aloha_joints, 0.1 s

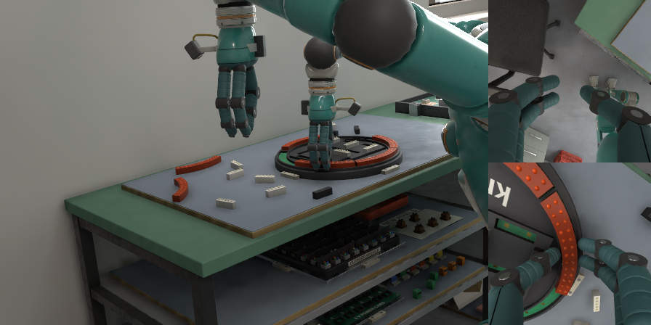R joints 119 61 -79 119 97 -81 -5, 439 -84 53, 2 6 -100, 1 100 6, 21, tips 0 -20 146, 12 18 147, -12 18 147. L joints 150 95 -95 105 -66 106 -49, 450 345 239, 1 5 -100, 0 -100 -5, 24, tips 0 21 145, 12 -20 146, -12 -20 146. Torso joints 354. Base. Camera 85 1278 463, 35 -89 -27, -94 -34 -9
[2.613, 1.660, -1.654, 1.827, -1.160, 1.842, -0.854, 0.19, 0.000, 0.021, 0.145, 0.012, -0.020, 0.146, -0.012, -0.020, 0.146, 2.083, 1.070, -1.383, 2.076, 1.696, -1.413, -0.095, 0.16, 0.000, -0.020, 0.146, 0.012, 0.018, 0.147, -0.012, 0.018, 0.147, 0.354, 0.000, 0.000, 0.000]

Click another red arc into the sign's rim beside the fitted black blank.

[2.614, 1.660, -1.654, 1.828, -1.160, 1.842, -0.854, 0.19, 0.000, 0.021, 0.145, 0.012, -0.020, 0.146, -0.012, -0.020, 0.146, 2.090, 1.066, -1.381, 2.068, 1.707, -1.425, -0.097, 0.17, 0.000, -0.020, 0.146, 0.012, 0.018, 0.147, -0.012, 0.019, 0.146, 0.354, 0.000, 0.000, 0.000]
